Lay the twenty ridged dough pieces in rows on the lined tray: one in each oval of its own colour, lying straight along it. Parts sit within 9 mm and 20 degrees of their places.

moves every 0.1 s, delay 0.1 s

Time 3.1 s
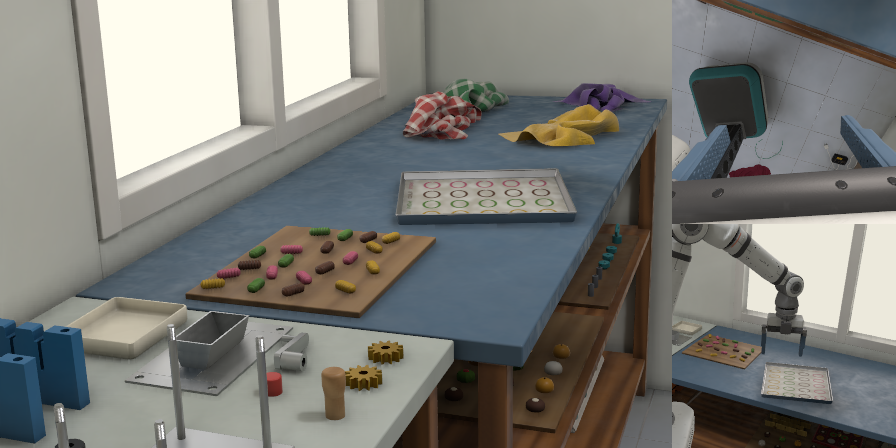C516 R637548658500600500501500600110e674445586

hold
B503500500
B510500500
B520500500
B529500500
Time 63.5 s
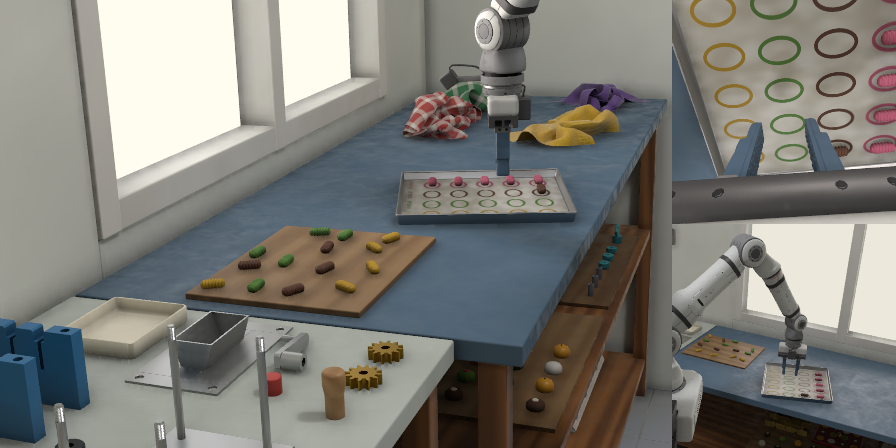C516 R562605675500600500514500599041e594475624

R451500465
R452500465499502500500
R452500465499502501500
R452500465500502501500
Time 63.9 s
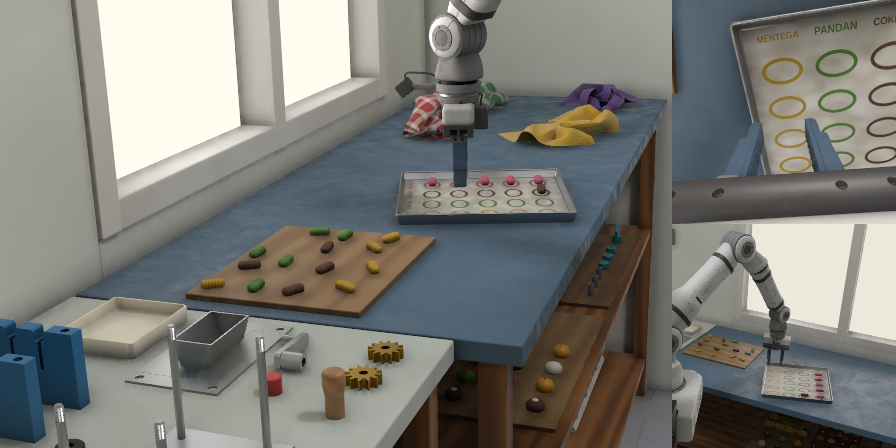C516 R545604662501600501516499599041e583476615

R452500464
R452500464500502500500
R452500465
R452500465499502500500
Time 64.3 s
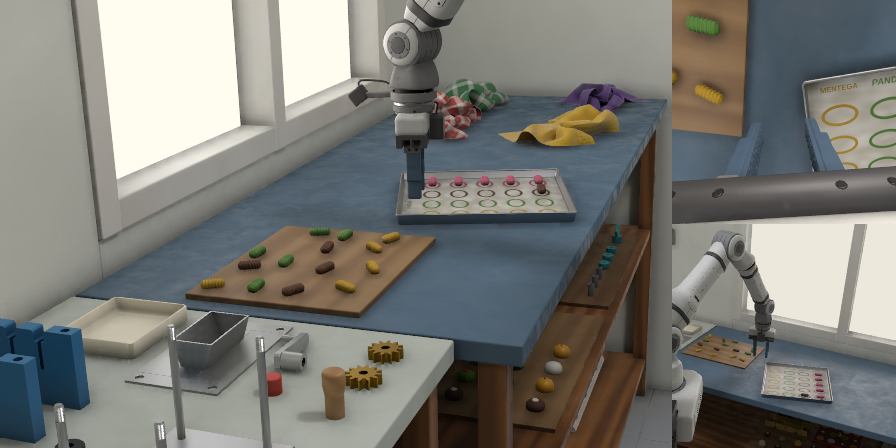C516 R524604645500600501519499598041e573477607

R452501465
R452503465500502501500
R454505467500502501500
R459507470
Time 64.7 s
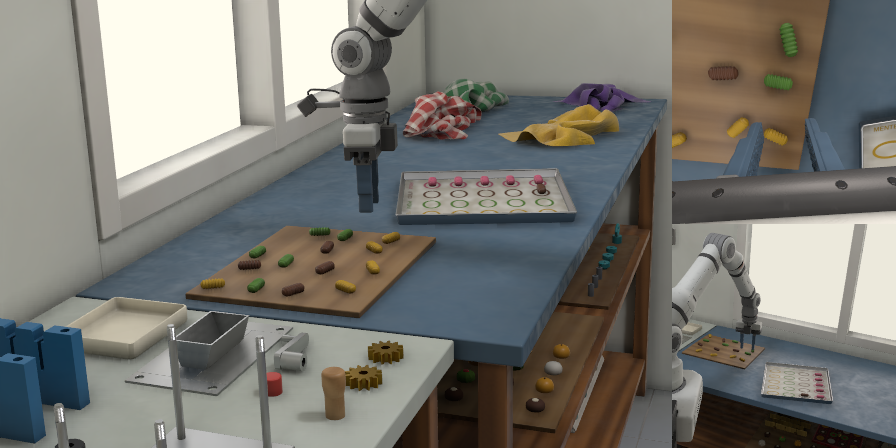C516 R505605630501600500521500598041e564482598

R469508477500501500500
R479508484
R490505492500501501500
R496501498
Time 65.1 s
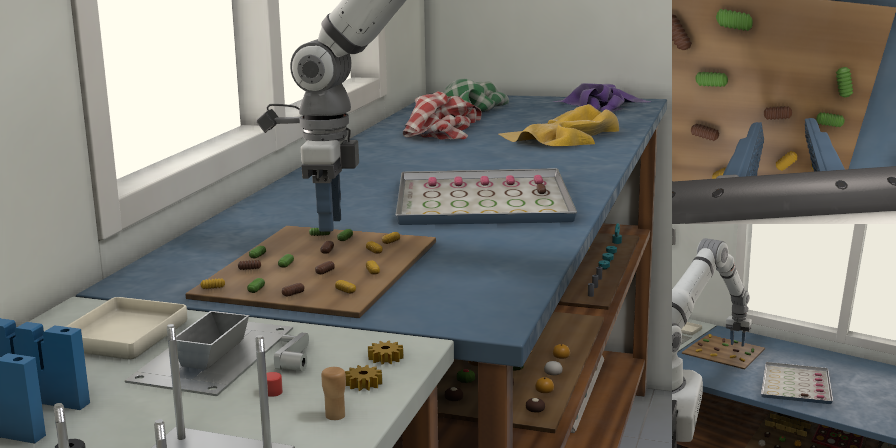C516 R492608620501600500523499597041e556489593

hold
hold
hold
R501508500500501500500
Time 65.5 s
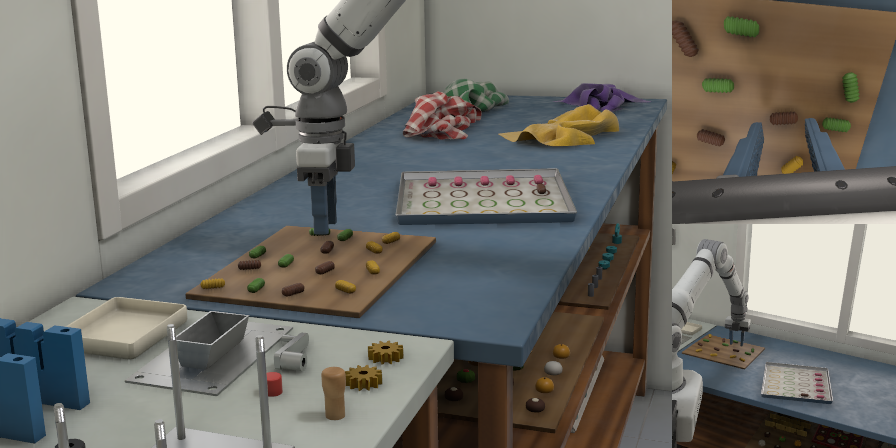C516 R491608619500600500523500597041e556489592

R501516500
R500519500
R499515500
R500510500
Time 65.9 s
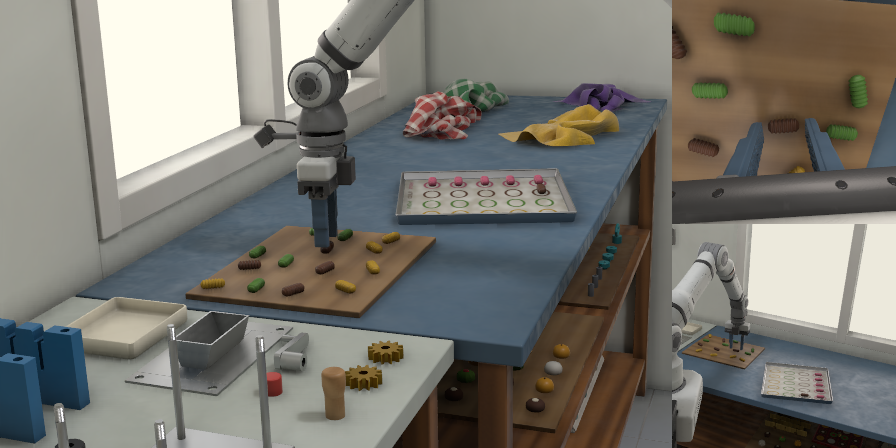C516 R491614620500600500524500597041e554492593

R501506500
hold
hold
R500500500
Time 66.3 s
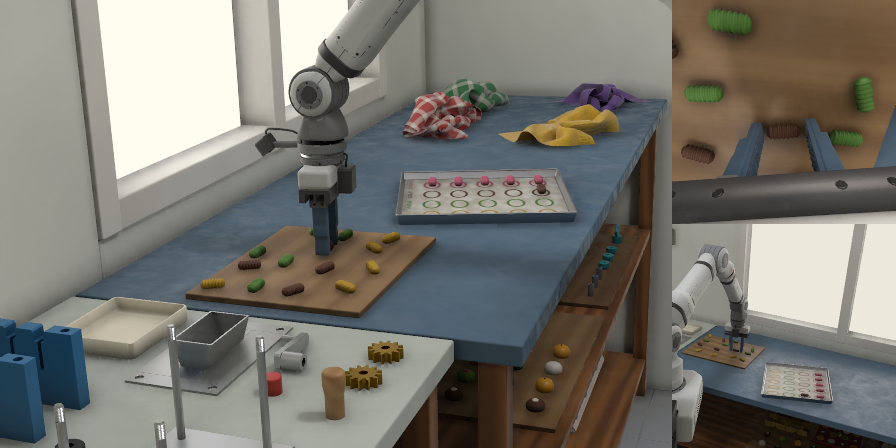C516 R491616620500600500524500597041e553494593

R500500500500501500497
hold
R500500500500500500496
hold
R500500500500500500497
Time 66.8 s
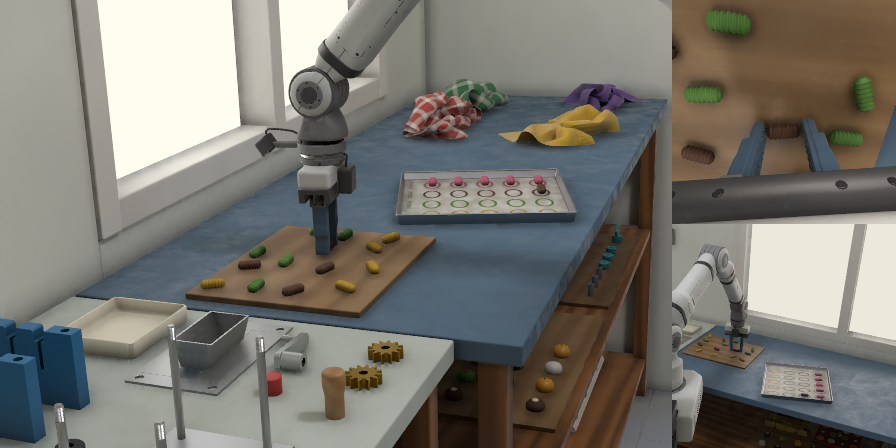C516 R491616620500600500525500597036e553494593

hold
R500499500500500500497
hold
hold
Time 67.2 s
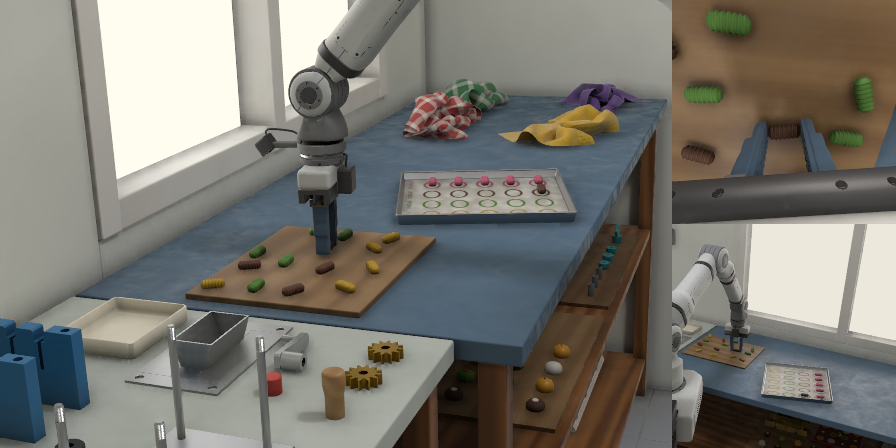C516 R491616620500600500525500597032e553494593

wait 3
R501490500
R502480501
R509474507
R518477515499499500500
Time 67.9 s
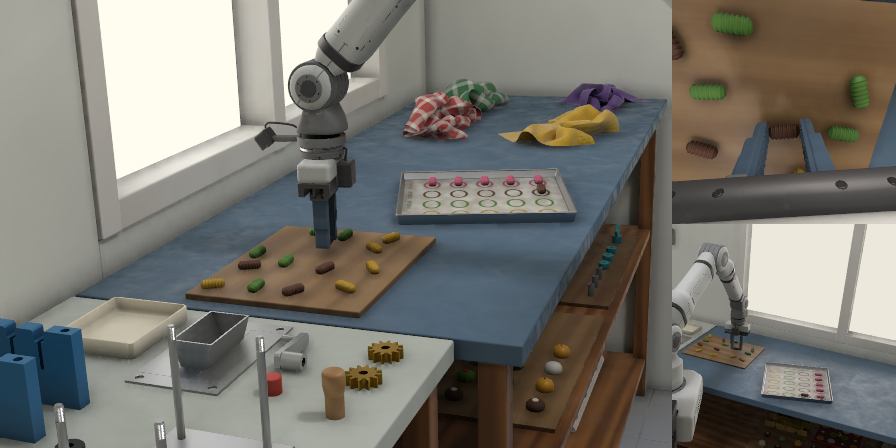C516 R491613620500600500525500597031e554492593

R529482526499498500500
R538488533500498500500
R542493536500498500500
R543497536500498499500
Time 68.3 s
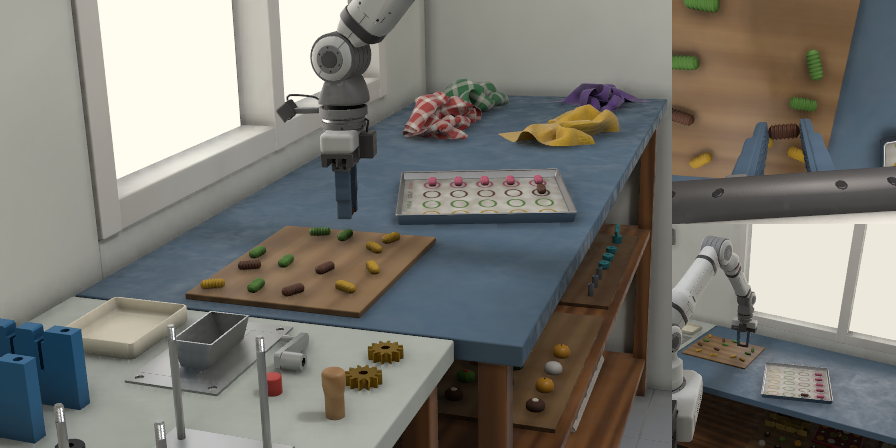C516 R501605629499600500523500597031e562484598

R543499536500498499500
R543500536
R542500536500498500500
R542500536500498500500
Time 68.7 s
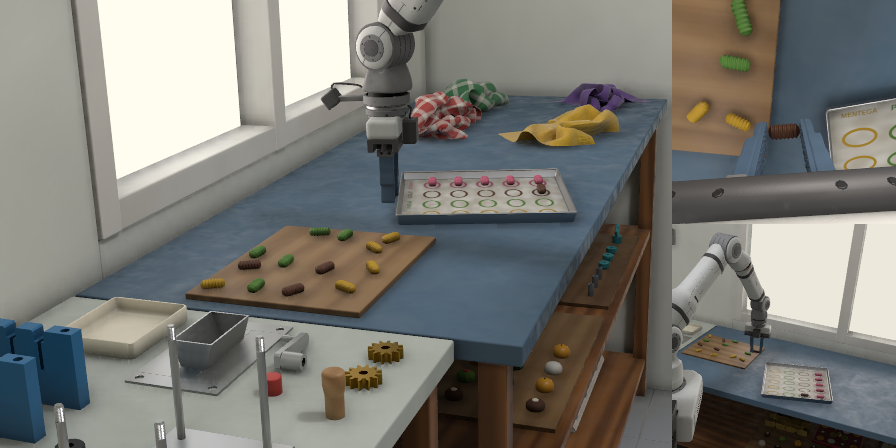C516 R518605644500600500520500598031e571480606

R542499536501498500500
R543499536501498500500
R543500536500498499500
R543500536500498499500
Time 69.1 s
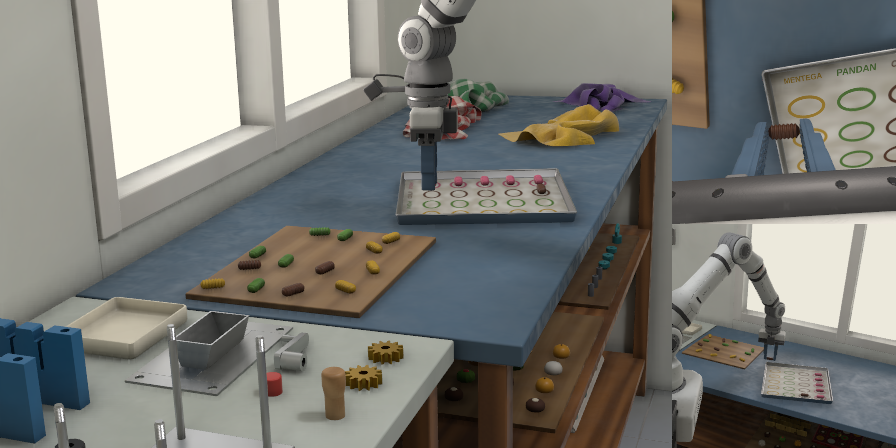C516 R532604657500600500518500598031e579478615

R542500536500498500500
R542500535500498500500
R542503536500498500500
R542506536
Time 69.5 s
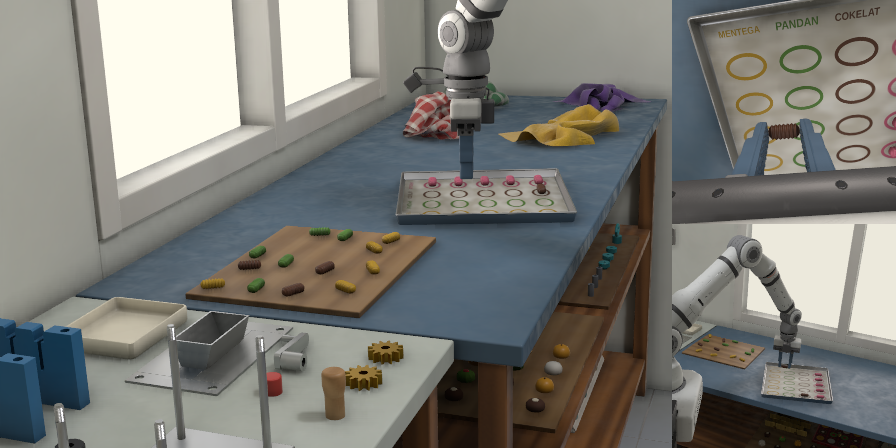C516 R551605674500600499515501599031e589478623

R540510534501498500500
R537514531501498500500
R528516523500498499500
R519516516500499499500
